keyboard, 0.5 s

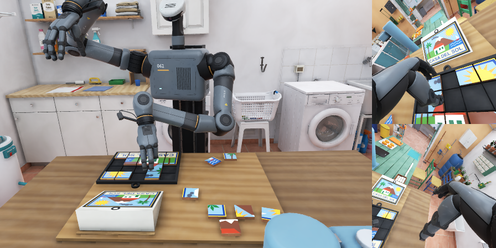R -381 44 838, 0 100 0, -30 0 -96, 96, tips 17 -13 122, 29 106 123, 6 107 125, -18 107 121. L -158 428 795, -2 100 4, -29 -5 95, 57, tips 16 -10 123, 27 -83 124, 6 -83 124, -13 -41 66. Base. Camera 497, -1 34 94, 100 3 0

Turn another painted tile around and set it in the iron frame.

L> d107 f3 w14 k1 q10 l1
